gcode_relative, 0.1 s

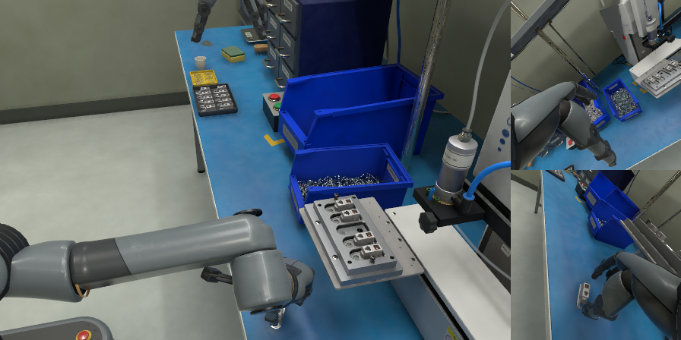R 654 -322 41, 2 4 -100, 68 74 5, 32, tips 17 13 124, 26 79 125, 6 44 75, -13 40 67. L 628 -7 422, 0 0 -100, -100 0 0, 96, tips 17 13 122, 29 -106 123, 6 -107 125, -18 -107 121. Camera 502 -787 692, 18 79 -59, 98 -22 0

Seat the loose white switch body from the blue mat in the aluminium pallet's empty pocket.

T1 G91 G1 X0.0 Y0.0 Z0.0 A0.0 B0.0 C0.0 S31.9
